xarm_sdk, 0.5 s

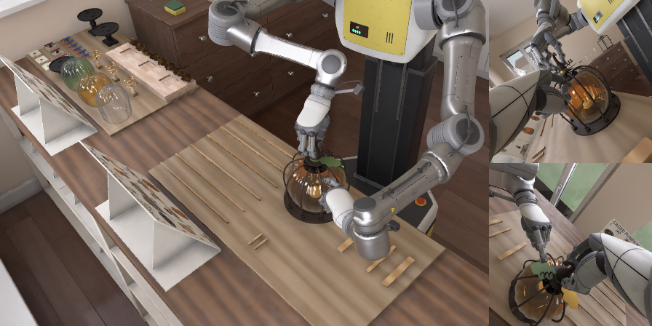R 561 71 999, 0 0 -100, 100 1 0, 22, tips 15 28 134, 26 69 135, 6 64 134, -11 46 60. L 626 169 890, -28 -52 -81, 38 71 -59, 0, tips 27 -85 102, 31 -119 131, 5 -44 70, -11 -41 63. Base. Camera 1386 620 1903, -51 -51 -69, -63 77 -10
right.set_servo_cartesian([560.7, 71.4, 999.0, -179.8, 0.2, 90.8])
right.set_gripper_position(181)
right.move_thumb(14.8, 28.0, 134.3)
right.move_index(26.3, 68.9, 135.4)
right.move_middle(6.1, 63.7, 134.2)
right.move_ring(-11.1, 46.4, 60.2)
left.set_servo_cartesian([625.9, 169.0, 889.5, -143.7, -0.3, 151.9])
left.set_gripper_position(0)
left.move_thumb(27.2, -85.4, 102.0)
left.move_index(31.0, -119.0, 131.2)
left.move_middle(5.4, -43.6, 70.5)
left.move_ring(-11.0, -40.5, 63.4)
base.move(0.0, 0.0, 0.0)

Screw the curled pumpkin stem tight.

right.set_servo_cartesian([561.6, 73.9, 1030.7, -179.9, 0.3, 93.5])
right.set_gripper_position(300)
right.move_thumb(14.4, 24.0, 133.6)
right.move_index(26.4, 76.4, 135.4)
right.move_middle(6.1, 75.7, 135.2)
right.move_ring(-11.1, 43.8, 66.9)
left.set_servo_cartesian([626.0, 169.3, 883.6, -145.2, -0.3, 152.0])
left.move_thumb(27.3, -85.4, 102.9)
left.move_index(30.0, -105.8, 135.2)
left.move_middle(5.5, -43.4, 69.3)
left.move_ring(-10.9, -40.6, 63.3)
base.move(-0.2, -0.2, 0.0)
